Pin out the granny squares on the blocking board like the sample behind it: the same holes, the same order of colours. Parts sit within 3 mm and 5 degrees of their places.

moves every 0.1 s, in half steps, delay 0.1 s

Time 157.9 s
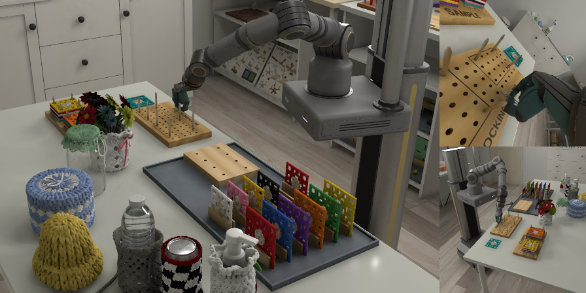C527 R471701704500600500447500585000t515533590i515547593m505537557e547613653

hold
hold
hold
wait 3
R499508502
R499514502
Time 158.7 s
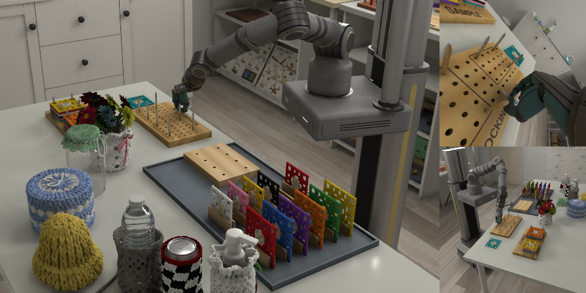C527 R471702704500600500446500584000t515533590i515547593m505537557e547613653

R499518502
R499514502
hold
hold
hold
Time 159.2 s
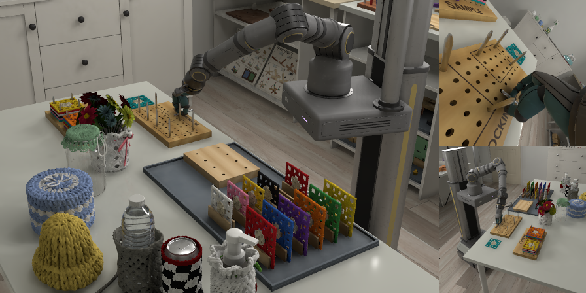C527 R471704704500600500446500584000t515533590i515547593m505537557e546615653

Rt500502499i500499499
Rt500501500i500500501
Rt500499500i500501500
Rt500498500i500502500
Rt500497500i499503500
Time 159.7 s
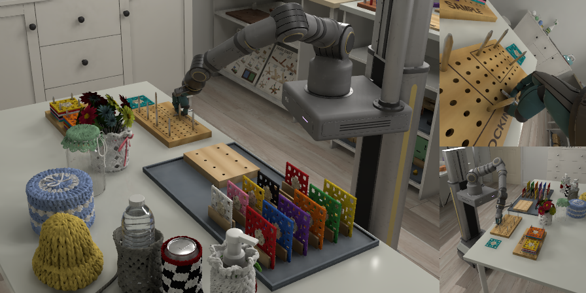C527 R471704704500600500446500584000t515533590i515547592m505537557e546615653

Rt500496500i499504500
Rt500492500i499510500m500500502
Ri499510499
Ri499508499m500500504
Rm500500504
